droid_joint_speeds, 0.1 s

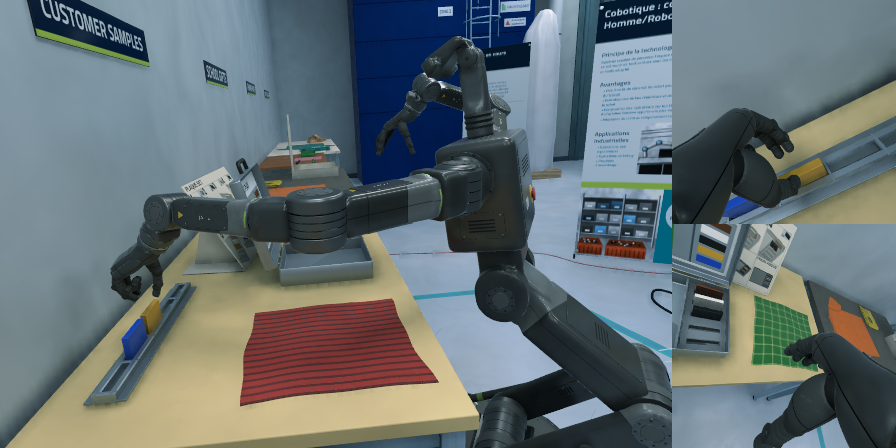R joints -8 110 59 130 -78 85 -124, 361 -270 1094, 0 0 -100, 100 0 0, 96, tips 15 -12 123, 21 106 124, 4 106 125, -13 107 122, -28 104 102. L joints 99 65 -90 63 82 -52 37, 631 545 897, 14 -22 -97, -85 -52 0, 28, tips 15 -25 124, 24 -68 125, 6 -68 125, -10 -40 66, -21 -39 60. Torso joints 200. Base. Camera -142 1075 1245, 47 -84 -26, -88 -47 -7

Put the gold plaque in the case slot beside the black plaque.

[0.00, 0.00, 0.00, 0.00, 0.00, 0.00, 0.00, 0.00, 0.000, 0.000, 0.000, 0.000, 0.000, 0.000, 0.000, 0.000, 0.000, 0.000, 0.000, 0.000, 0.000, 0.000, 0.000, -0.11, 0.01, -0.03, 0.08, -0.12, 0.10, 0.23, 0.75, -0.001, -0.031, 0.000, 0.000, 0.026, 0.000, 0.000, 0.021, 0.000, 0.000, 0.000, 0.000, 0.000, 0.000, 0.000, 0.000, 0.000, 0.000, 0.00]
